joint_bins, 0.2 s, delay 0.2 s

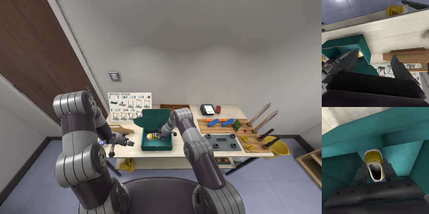R joints -16 79 -7 87 -111 -19 42, 537 11 38, 14 35 -92, -99 6 -13, 44. L joints 19 26 21 128 -52 -19 12, 404 246 190, 34 -14 -93, 37 93 -1, 94. Torso joints 817. Base. Camera 43 1 897, 71 0 -71, 0 -100 0

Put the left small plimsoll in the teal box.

128 128 128 128 128 128 128 80 128 128 128 128 128 128 128 255 128 128 128 128
